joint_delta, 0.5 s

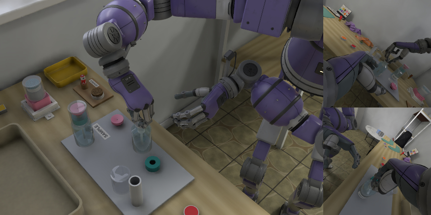R joints 48 82 -7 96 116 -81 -63, 434 -391 120, 0 0 -100, 34 94 0, 8, tips 16 34 124, 24 56 126, 6 57 126, -10 43 56. L joints 63 -17 -95 99 -39 -82 146, 320 -339 89, 33 -89 -31, -94 -35 0, 68, tips 15 -5 125, 21 -88 125, 4 -89 125, -12 -89 122. Torso joints 310. Base. Camera 959 -62 769, -63 -32 -70, -45 89 0

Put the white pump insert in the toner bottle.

R532494495498497473511508t500494500i500507500m500507500r500500500 L500500500500500500500501t500500500i500500500m499500500r500500500 B500500500
